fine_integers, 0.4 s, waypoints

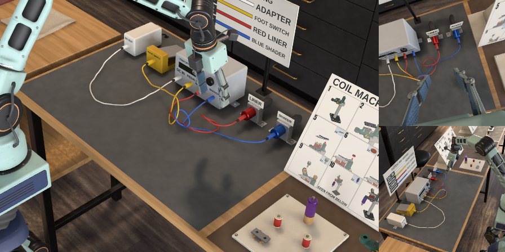R 561 -223 192, 26 -1 -97, -3 -100 0, 70. Base. Camera -510 -1113 1175, 58 53 -62, 70 -72 5
56102,-22258,19239,31087,-493,4116,7004,0,0,0

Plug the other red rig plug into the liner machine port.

done
